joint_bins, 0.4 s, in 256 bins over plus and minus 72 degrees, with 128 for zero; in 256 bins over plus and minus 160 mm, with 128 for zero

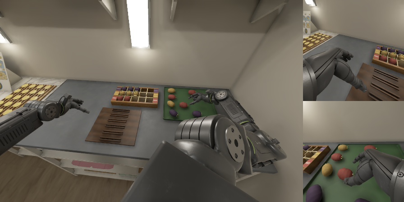R joints -49 34 63 81 102 -50 8, 208 -664 928, 62 44 -65, 47 -87 -14, 34, tips 13 7 105, 13 71 106, 6 36 62, -9 34 56, -18 33 50. L joints 91 -2 -111 56 97 -25 62, 614 -185 1032, -19 -58 -80, -97 22 7, 81, tips 13 10 103, 18 -89 104, 3 -90 105, -11 -90 102, -24 -88 86. Torso joints 799. Base. Head -54 45. Camera 100 -69 1472, 41 -57 -71, -81 -59 0

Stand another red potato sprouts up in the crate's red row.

135 126 121 124 126 132 123 108 128 128 128 128 128 128 128 128 128 128 128 128 128 128 128 128 128 128 128 128 128 128 255 128 128 128 128 128 128 128 128 128 128 128 128 128 128 128 128 128 128 128 128 128
